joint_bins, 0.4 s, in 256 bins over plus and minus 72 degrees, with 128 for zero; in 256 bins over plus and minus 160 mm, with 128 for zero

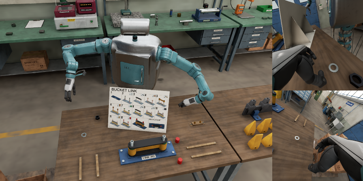R joints 76 69 -67 114 60 -68 42, 519 -317 201, 1 0 -100, 100 9 1, 57, tips 15 11 124, 24 83 126, 7 83 125. L joints -37 45 43 98 100 -99 -66, 162 453 40, -38 -26 -89, -58 81 1, 30, tips 16 -16 107, 16 -78 107, 6 -44 74. Torso joints 307. Base. Camera 1408 439 1118, -75 -24 -62, -31 95 2

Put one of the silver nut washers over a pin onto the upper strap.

128 128 128 128 128 128 128 151 128 128 128 128 128 128 128 128 128 122 131 124 125 131 133 119 78 128 128 128 128 128 128 128 128 128 128 128 128 128
